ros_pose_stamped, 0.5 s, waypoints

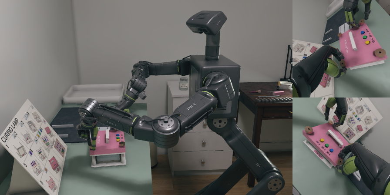R 455 29 108, 0 0 -100, 94 35 0, 31, tips 15 24 124, 24 69 125, 7 70 125, -10 40 61, -22 40 55. L 563 202 107, 0 1 -100, -35 94 1, 32, tips 15 -23 124, 24 -70 125, 6 -70 125, -10 -41 60, -22 -40 55. Base. Camera 358 1273 661, -2 -95 -31, -100 3 -2
right_pose: {position: {x: 0.4553, y: 0.0287, z: 0.1083}, orientation: {x: -0.571, y: -0.821, z: -0.001, w: 0.001}}
right_gripper: {position: 0.0310}
right_thumb: {thumb_x: 0.0153, thumb_y: 0.0237, thumb_z: 0.1241}
right_index: {index_x: 0.0236, index_y: 0.0693, index_z: 0.1250}
right_middle: {middle_x: 0.0067, middle_y: 0.0701, middle_z: 0.1249}
right_ring: {ring_x: -0.0097, ring_y: 0.0403, ring_z: 0.0612}
right_little: {little_x: -0.0216, little_y: 0.0402, little_z: 0.0547}
left_pose: {position: {x: 0.5633, y: 0.2019, z: 0.1075}, orientation: {x: 0.177, y: -0.984, z: -0.003, w: 0.001}}
left_gripper: {position: 0.0317}
left_thumb: {thumb_x: 0.0149, thumb_y: -0.0232, thumb_z: 0.1243}
left_index: {index_x: 0.0237, index_y: -0.0700, index_z: 0.1252}
left_middle: {middle_x: 0.0063, middle_y: -0.0698, middle_z: 0.1249}
left_ring: {ring_x: -0.0098, ring_y: -0.0415, ring_z: 0.0605}
left_little: {little_x: -0.0218, little_y: -0.0403, little_z: 0.0549}
base: {forward: 0.0000, left: 0.0000, turn_left: 0.000}

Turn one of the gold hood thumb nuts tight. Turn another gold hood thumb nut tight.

right_pose: {position: {x: 0.4559, y: 0.0279, z: 0.1072}, orientation: {x: -0.181, y: -0.984, z: -0.002, w: 0.000}}
right_gripper: {position: 0.0318}
right_thumb: {thumb_x: 0.0155, thumb_y: 0.0242, thumb_z: 0.1241}
right_index: {index_x: 0.0236, index_y: 0.0700, index_z: 0.1250}
right_middle: {middle_x: 0.0067, middle_y: 0.0703, middle_z: 0.1248}
right_ring: {ring_x: -0.0096, ring_y: 0.0402, ring_z: 0.0642}
right_little: {little_x: -0.0207, little_y: 0.0383, little_z: 0.0579}
left_pose: {position: {x: 0.5645, y: 0.2011, z: 0.1070}, orientation: {x: 0.566, y: -0.825, z: -0.002, w: 0.001}}
left_gripper: {position: 0.0324}
left_thumb: {thumb_x: 0.0151, thumb_y: -0.0226, thumb_z: 0.1243}
left_index: {index_x: 0.0236, index_y: -0.0701, index_z: 0.1252}
left_middle: {middle_x: 0.0063, middle_y: -0.0699, middle_z: 0.1248}
left_ring: {ring_x: -0.0097, ring_y: -0.0394, ring_z: 0.0657}
left_little: {little_x: -0.0208, little_y: -0.0390, little_z: 0.0583}
base: {forward: 0.0001, left: 0.0000, turn_left: 0.000}
